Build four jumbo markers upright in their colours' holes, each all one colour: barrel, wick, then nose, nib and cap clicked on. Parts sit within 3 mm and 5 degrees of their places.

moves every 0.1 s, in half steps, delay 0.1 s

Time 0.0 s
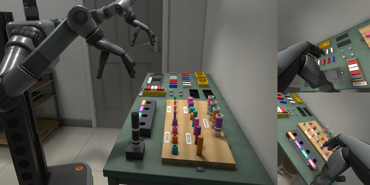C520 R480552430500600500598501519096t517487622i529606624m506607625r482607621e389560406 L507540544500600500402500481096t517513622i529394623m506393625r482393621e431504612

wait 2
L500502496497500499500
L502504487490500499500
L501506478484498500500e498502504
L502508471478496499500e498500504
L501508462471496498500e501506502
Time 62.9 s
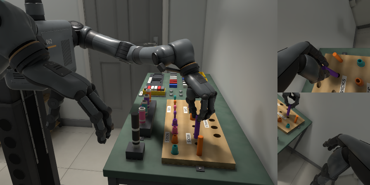C520 R471552335499600500598501483096t517487622i529606623m506607625r482607621e378560346 L547578398500600500443500582007t517467623i524442625m506443625r487460562e489543495

L454452576500514500500t502484495m500508496
L449462583500514500500t502482493i499509496m500509495r500499498
L447470584501514502500t502482494m500509496
L445474585501516502500r500499499
L445478585501516502500
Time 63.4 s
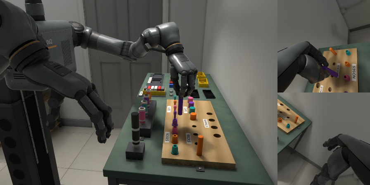C520 R471552335499600500598501483096t517487622i529606623m506607625r482607621e379561346 L535566418501600499454501589007t517466623i524443624m506443624r487459558e490546518

L444482586501514502500r500499499
L445486588501514502500
L445488588501516502500
L444490586501516502500
L447494584501514502500
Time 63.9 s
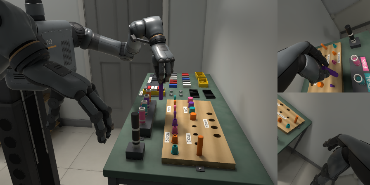C520 R471552335499600500598501483096t517487622i529606623m506607625r482607621e379561346 L520561441501600499467502594007t517466623i524443624m506443624r487458557e483550542

L450500578501512502500
L461506560501510502500
L473510541501508502500
L487508521
L496504505501502502500
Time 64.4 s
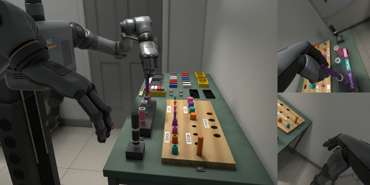C520 R471552335499600500598501483096t517487622i529606623m506607625r482607621e379561346 L509561460501600498477502597007t516466623i524443624m506443624r487458557e472551558

hold
hold
L500504500
L500510500502500499500
L500518500
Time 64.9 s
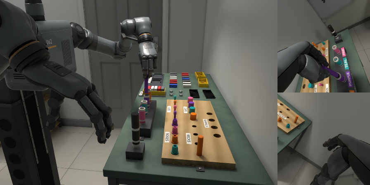C520 R471552335499600500598501483096t517487622i529606623m506607625r482607621e379561346 L508562460500600499477501597007t516466623i524443624m506443624r487458557e471551559

L500528500
L500542500
L501552502499500498500
L500556500
L500554500
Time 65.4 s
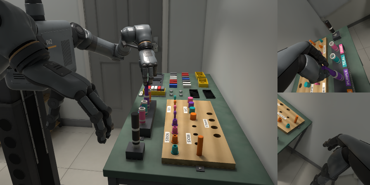C520 R471552335499600500598501483096t517487622i529606623m506607625r482607621e379561346 L508571460501600500478501597007t516466623i524443624m506443624r487458557e468554560

L498544501
L498530501
L500514500
L500504500
hold
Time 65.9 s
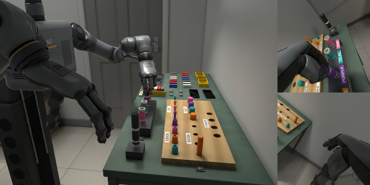C520 R471552335499600500598501483096t517487622i529606623m506607625r482607621e379560346 L508581460502600499477501597007t516466623i524443624m506443624r487458557e465558561

hold
L500502500t501491497i500504498m500504498
L500500500t500499500i500500501m500501500
L500496500t500501500i500499500m500499500
L500492500t500501500i500498500m500498500
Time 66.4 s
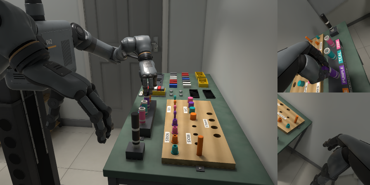C520 R471552335499600500598501483096t517487622i529606623m506607625r482607621e379561346 L508581460502600499477501597009t516468623i524442625m506443625r487458557e465558561

L500476500t500501499i500498499m500498499
L501462497t500502500i500497500m500497500
L513464474500494500500t500508500i501491500m500489500r500501504
L525474448501488502500t500509500i501490500m500489500r500502506
L537482425501486502500t500506500r500502506
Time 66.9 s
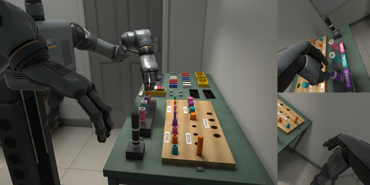C520 R471552335499600500598500483096t517487622i529606623m506607625r482607621e379561346 L511573454501600500473501596026t516475623i525433624m506432624r487459560e471556555

L544488412500484500500r500501505
L543494408500484500500r500500504
L543496408499484498500
L543498408497482499500
L543502408497482499500
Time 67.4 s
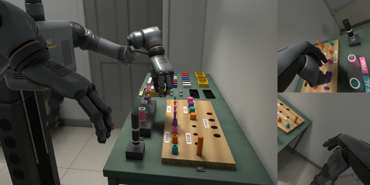C520 R471552335499600500598501482096t517487622i529606623m506607625r482607621e379561346 L522571432500600500460500592032t516477623i526430624m506429624r487460566e483554536

L543506408499484498500
L546508408499484498500t501500500
L544510409500482500500
L544512409499482498500
L544516409499482498500
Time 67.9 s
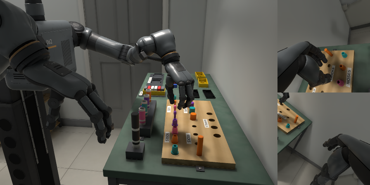C520 R471552335499600500598501483096t517487622i529606623m506607625r482607621e379561346 L534573406499600501446499584032t517477623i526430624m506429624r487460566e489549511

L544520409497482499500
L541528416497484499500
L537536425499486498500
L525538448499488498500
L514534473498490497500e482488462
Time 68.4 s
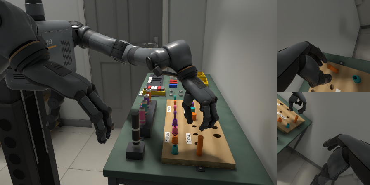C520 R471552335499600500598501482096t517487622i529606623m506607625r482607621e379561346 L544581384499600501434498575032t517477623i526430624m506429624r487460566e484541482

L507522492e497494490
L504508500497498499500e499500498
hold
hold
L499512498t500498500i500501500m500502500
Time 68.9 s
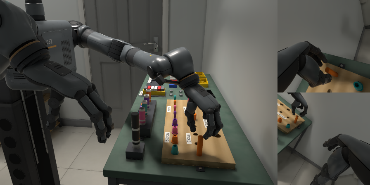C520 R471552335499600500598501483096t517487622i529606623m506607625r482607621e379560346 L546584382500600500432500573032t517477623i526430624m506429624r487460566e482539476

L498522501t500496500i500503500m500505500e501504502
L498522501e502500503
L500514500t500497500i500503500m500505500e502496499
L501508502t500497500i500503500m500505500e504494500
Lt500497500i500503500m500505500e505494501
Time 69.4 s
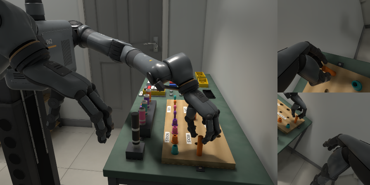C520 R471552335499600500598501483096t517487622i529606623m506607625r482607621e379560346 L545589382500600500432500573023t517473623i525433624m506435624r487460566e482539477

L500500500t500497500i500503500m500505500
Lt500497500i500503500m500505500
Lt500497500i500503500m500505500
Lt500496500i500503500m500505500
Li500503500m500505500
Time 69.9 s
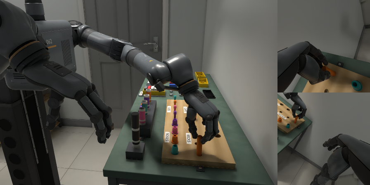C520 R471552335499600500598501483096t517487622i529606623m506607625r482607621e378560346 L546589382500600500432500573012t517469623i525438624m506443625r487460566e482538477

L500498500t499501500i500503500m500500499
L500488500i500504500m500499499
L500476500
L498462501i500504500e513478506
L499450505500502500500t501492498i500501499m500503499
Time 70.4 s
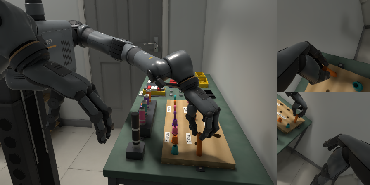C520 R471552335499600500598501483096t517487622i529606623m506607625r482607621e378560346 L545586381500600500432500573011t516470624i524442624m506443624r487460566e483537477

L492442526500506500500t502485496i500503498m500506498r500500497
L483440547500510500500t501490498i500502499m500504499
L475448572500512500500t501491498i500505499m500504498r500500497
L469458590501514502500t501490497i499506498m500506497r500500497
L466468596501516502500t501488496i499507497m500507496r500500497
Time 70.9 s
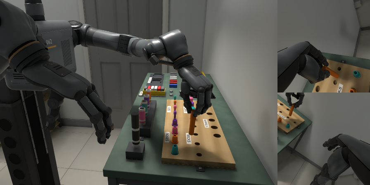C520 R471552335499600500598501483096t517487622i529606623m506607625r482607621e379561346 L541571393500600500438500578008t517467623i525442624m506444624r487460563e490534493

L466474596500516500500t501485495i499508497r500500497
L464478597501516502500t502484494m500508496r500500497
L463480600501516502500t502483494i499509497
L463482600501514502500r500499498
L465486599501514502500
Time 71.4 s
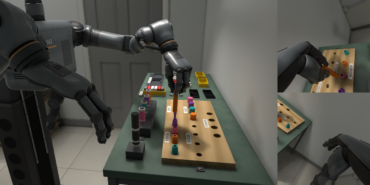C520 R471552335499600500598501483096t517487622i529606623m506607625r482607621e379561346 L531564423501600499451501587006t517466623i524442624m506444624r487459558e491539528

L465488599501516502500
L463488600501516502500r500499499
L463490600501516502500
L463492600501516502500
L465494599501514502500
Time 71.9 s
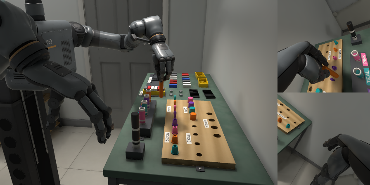C520 R471552335499600500598501483096t517487622i529606623m506607625r482607621e379561346 L522561447501600499463501593006t517466623i524442624m506444624r487458557e483539549

L465494599501514502500
L466498596501516502500
L467502591501514502500
L474506571500510500500
L483510547500508500500
